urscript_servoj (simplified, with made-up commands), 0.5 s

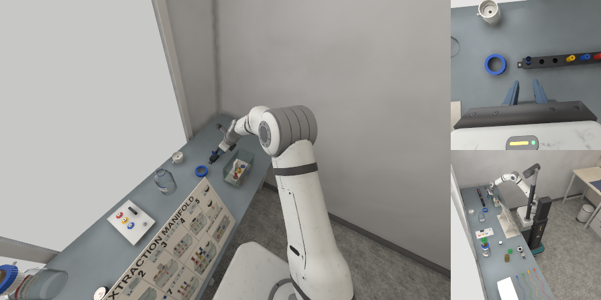R joints -46 44 88 32 34 -69, 479 531 129, 0 42 -91, 100 2 0, 28. Torso joints 523. Base. Head 33 46. Camera -8 193 755, 59 37 -72, 54 -84 0
servoj([-0.8064, 0.7740, 1.5324, 0.5529, 0.5898, -1.2123])
rq_move(189)
set_torso([0.523])
set_base([0.000, 0.000, 0.0000])
set_head([0.5673, 0.8038])

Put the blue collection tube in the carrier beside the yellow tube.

servoj([-0.8672, 0.9406, 1.2762, 0.4788, 0.6404, -1.0708])
set_base([0.000, 0.000, -0.0006])
